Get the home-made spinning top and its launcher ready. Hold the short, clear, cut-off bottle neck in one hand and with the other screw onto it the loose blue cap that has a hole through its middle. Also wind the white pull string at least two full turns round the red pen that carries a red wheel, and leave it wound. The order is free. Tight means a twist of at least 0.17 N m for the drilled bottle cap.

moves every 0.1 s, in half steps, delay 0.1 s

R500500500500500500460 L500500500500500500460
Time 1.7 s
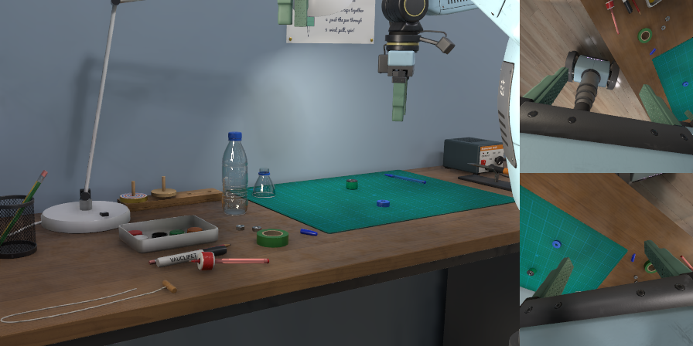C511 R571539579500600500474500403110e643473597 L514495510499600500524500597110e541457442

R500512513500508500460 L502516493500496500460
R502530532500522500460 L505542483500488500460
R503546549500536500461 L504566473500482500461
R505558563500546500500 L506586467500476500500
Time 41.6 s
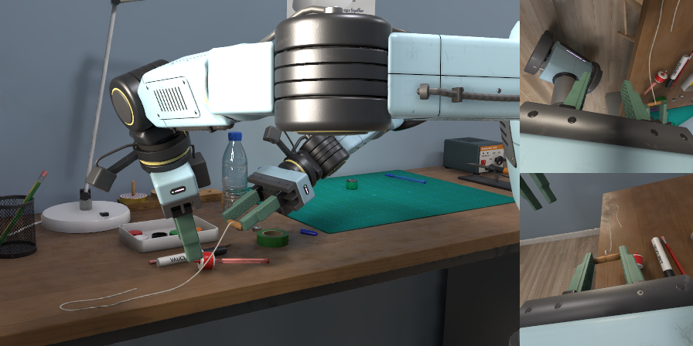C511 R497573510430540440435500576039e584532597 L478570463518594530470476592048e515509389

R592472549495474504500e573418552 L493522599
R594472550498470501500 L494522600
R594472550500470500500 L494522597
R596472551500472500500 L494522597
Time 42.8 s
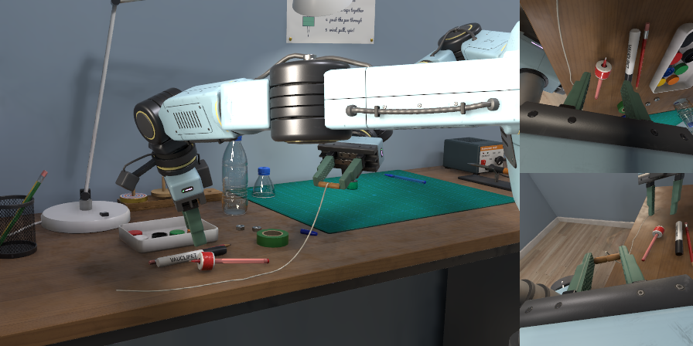C511 R532563530455538419413501548039e612505609 L475580511518594530469476592048e517519441

hold
L500500500
L504512502
L513542510498498501500
L521566516
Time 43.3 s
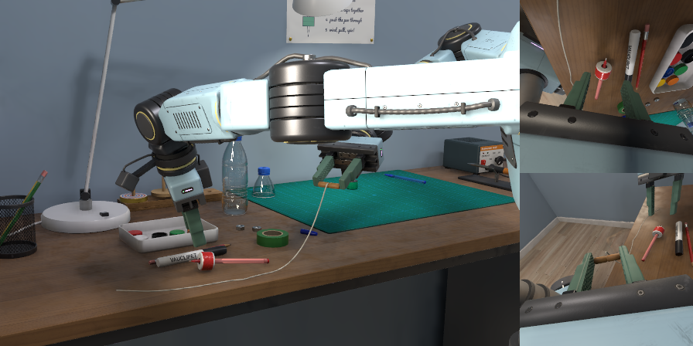C511 R532563530455538419413501548039e612505609 L475582511517594530469476592048e517521441

L518568516
L509550511
L505526506
hold
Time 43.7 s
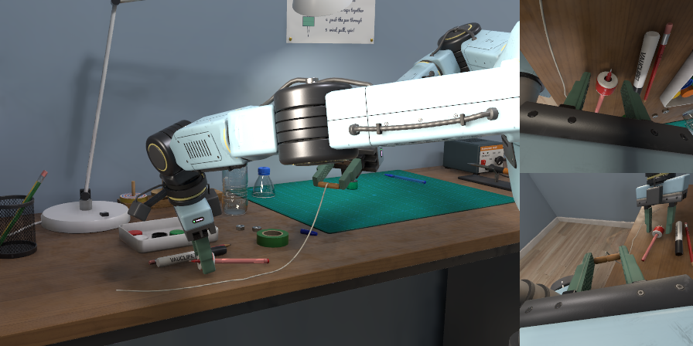C511 R532563530455538419413501548039e612505609 L478594514517594529469477592048e519527445

L501506502500500500493
hold
hold
L500504503503500500493
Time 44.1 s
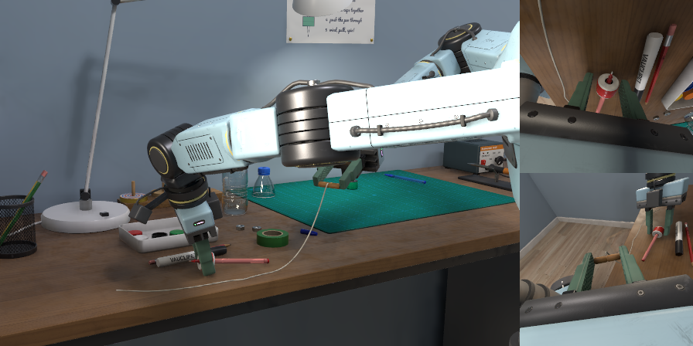C511 R532563530455538419413500548039e612505609 L478595514516594529469477592041e519527445

hold
L501504502502500499493
hold
L501502502500500500493
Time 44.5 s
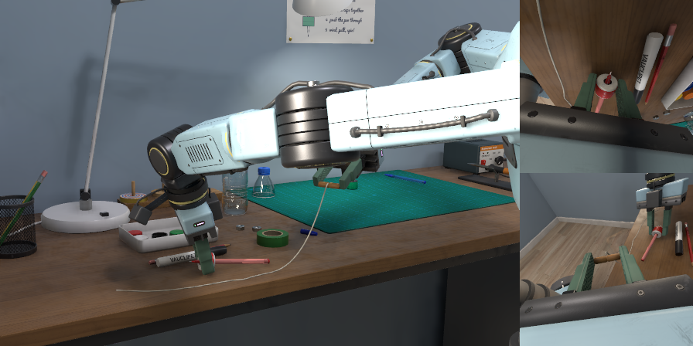C511 R532563530455538419413501548039e612505609 L478595514517594530468477592030e519527445

hold
hold
hold
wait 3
L505476503
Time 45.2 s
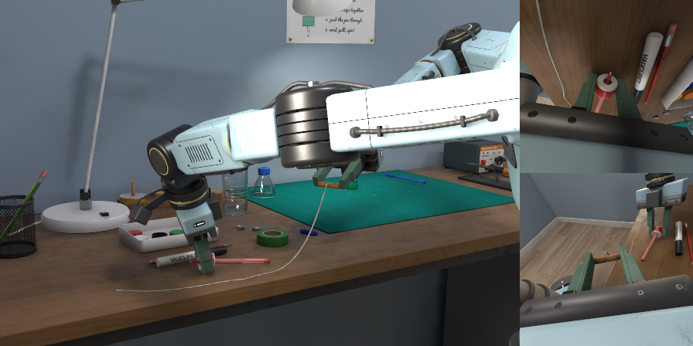C511 R532563530455538419413501548039e612505609 L478595514516594530468477592030e519527444

L514448504500498500500
L525426505500490497500
L540424508497482493500
L560436513494464487500
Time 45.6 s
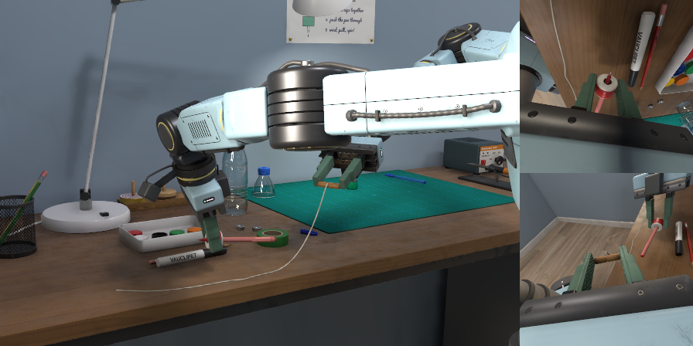C511 R532563530455538419413501548039e612505609 L484581516516594530461478590030e515518437

L578452519492448481500e489452470
L588460519491438476500e493452482
L588462519488438476500
L578468517491444479500
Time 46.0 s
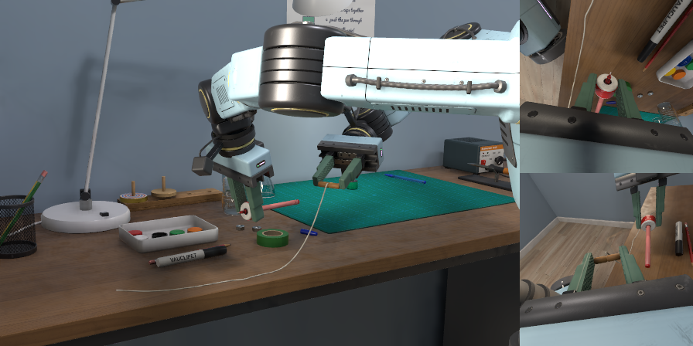C511 R532563530455538419413501548039e612505609 L502572520517594531425491566030e514507433

L562474516493454482500
L535486508496474488500
hold
L500500500500498500500
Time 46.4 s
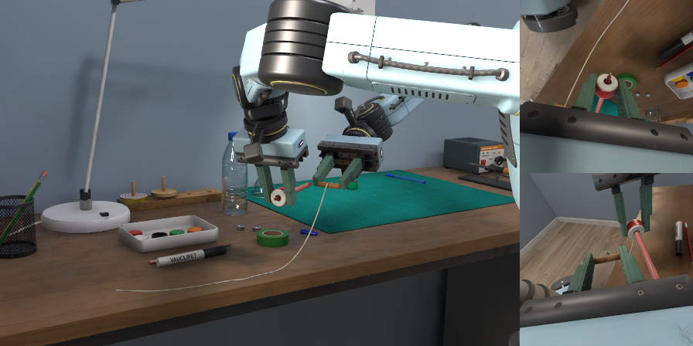C511 R532563530455538419413501548039e612505609 L510568522518593532413500549030e514503433

hold
hold
R493480508500500503500
R481460518e510494500
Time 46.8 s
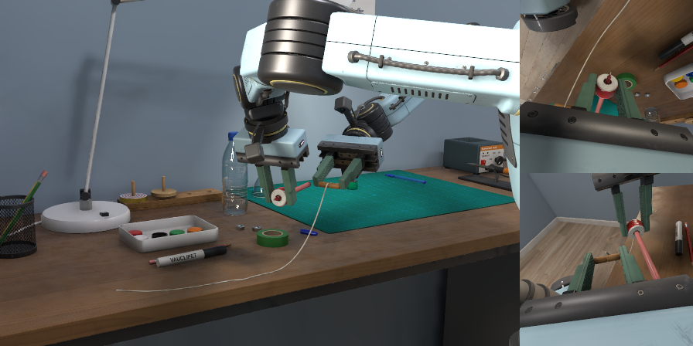C511 R531561530455538419413500549039e613505609 L510568522517593532412500548030e514503433

R453454531e490494498
R423460542e465500495
R406486546e445512493
R406516546498500501500e427520487
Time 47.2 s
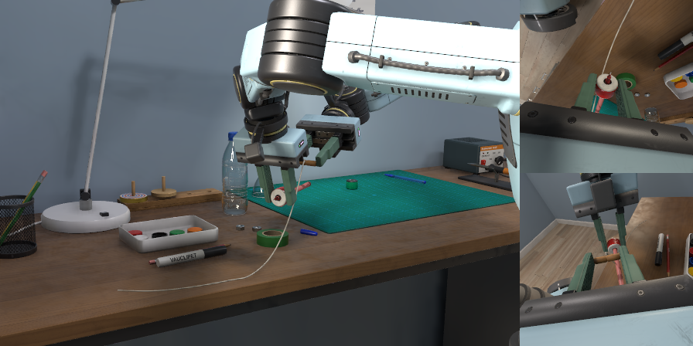C511 R517554538455538419412500548039e606505608 L510568522517593532412500548030e514503433

R422552540
R444580530
R484596513
R523598494
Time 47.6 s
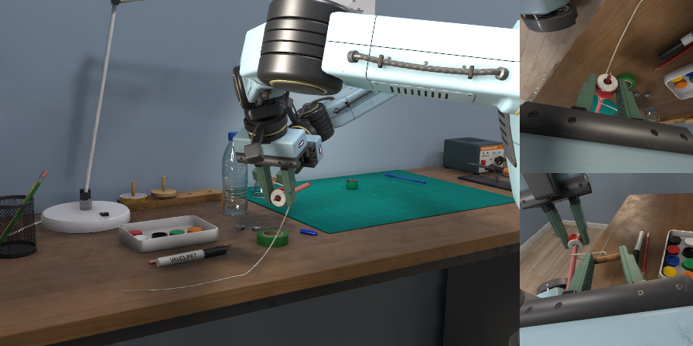C511 R505569544456537418412500548039e594513605 L510568522517593532412500548030e514503433

R559580475
R584554460502502499500
R593518453e559502516
R592488448e561488515
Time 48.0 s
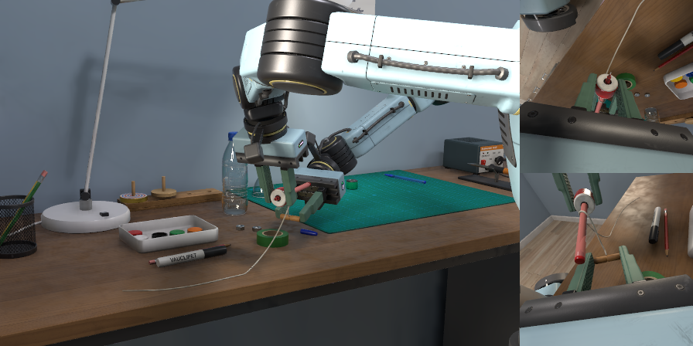C511 R521581537455537419413500549039e603519607 L510568522517593532412500548030e514503433

R581454450e560474513
R564428455e557468510
R530408470e543468506 L500500500
R496400488e527468501
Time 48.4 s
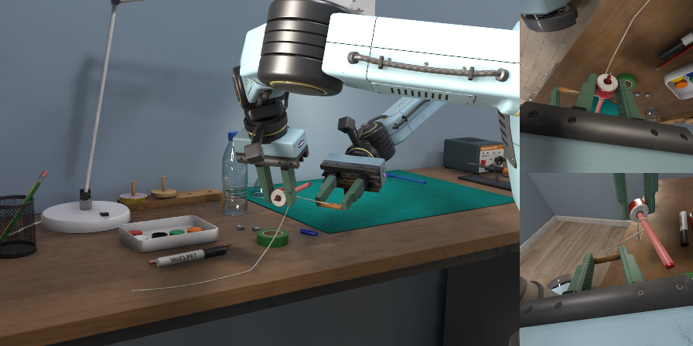C511 R534567528454537419413499549039e616513610 L510568522517593532412500548030e514503433

R462410510e496474498
R435424527
R415450541498498501500
R405480549
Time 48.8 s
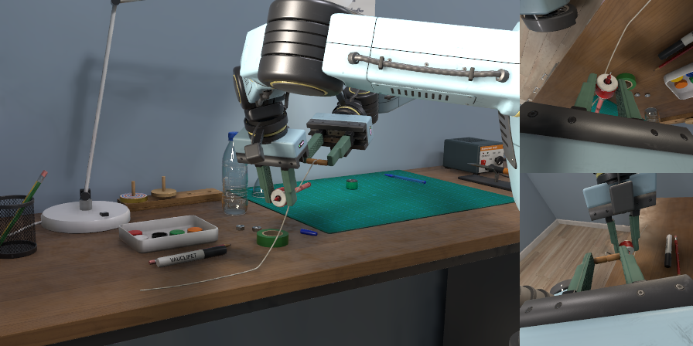C511 R522551533455537419412499548039e611508609 L510568522517593532412500548030e514503433

R405512554
R414538552500502500500
R434568543
R457590532e455538485
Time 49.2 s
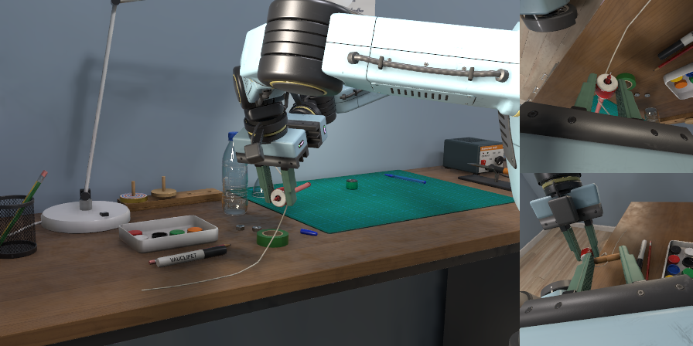C511 R503558543456537418412500548039e597512606 L510568522517593532412500548030e514503433

R493600516
R524600498
R556586480
R579564467
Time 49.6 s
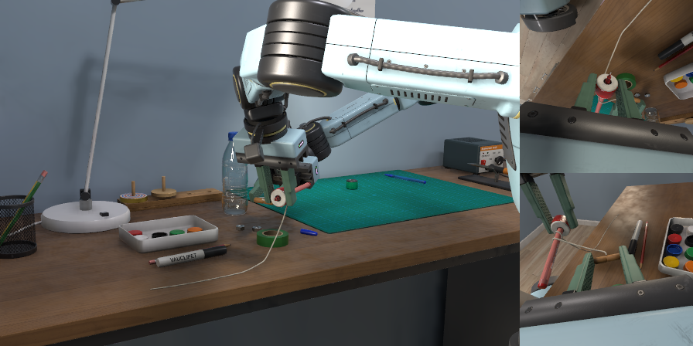C511 R508579543455537419412500548039e596522605 L510568522517593532412500548030e514504433

R593532456
R596506447e561494515
R589476448e561476515
R579448451
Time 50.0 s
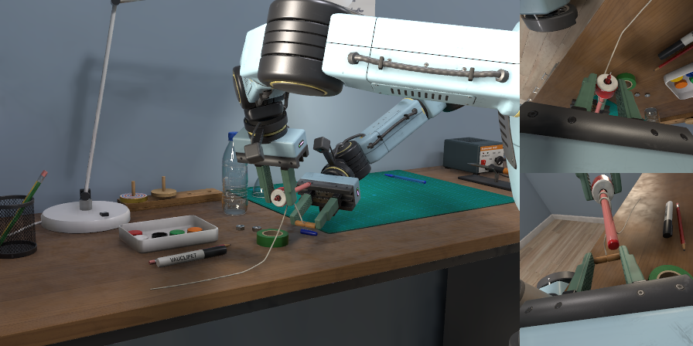C511 R527581533455537419413499549039e609522608 L510568522517593532412500548030e514503433

R558424461
R531404472
R494400489
R461404509
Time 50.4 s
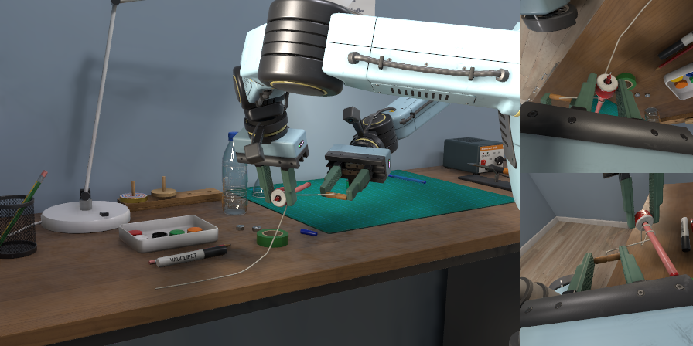C511 R534562527454537419413499549039e618513610 L510568522517593532412500548030e514503433

R433426526e466464497
R416450540e445472493
R405482549
R406512553
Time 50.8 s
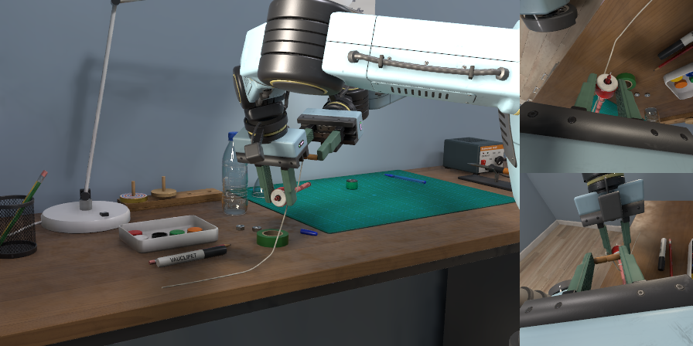C511 R517551535455537419412500548039e608508609 L510568522517593532412500548030e514503433

R415542551
R431566545
R463590530
R497602515e484546493
